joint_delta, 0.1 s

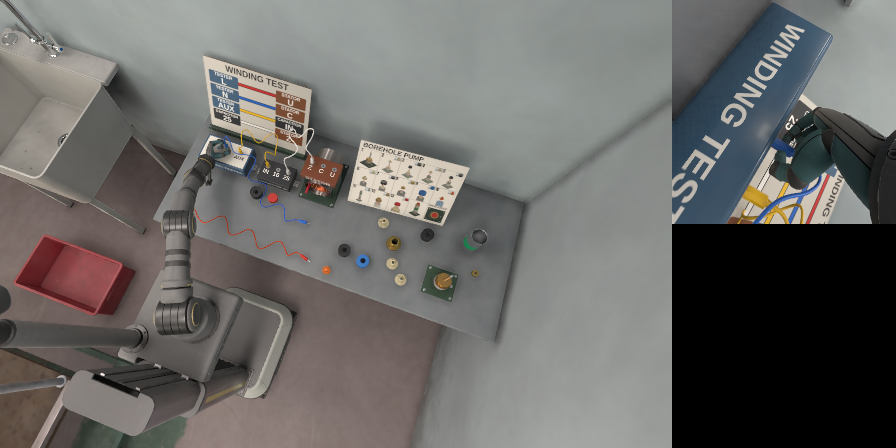R joints -23 77 8 58 43 -40 -113, 709 209 74, 73 -59 -34, 63 78 2, 2, tips 14 28 89, 16 47 91, 5 38 53. Torso joints 596. Base. Camera 127 -429 1416, 30 9 -95, 34 -94 2

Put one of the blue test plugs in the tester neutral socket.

R499514498492497500505498t504514493i503486491m500500500 B500500500
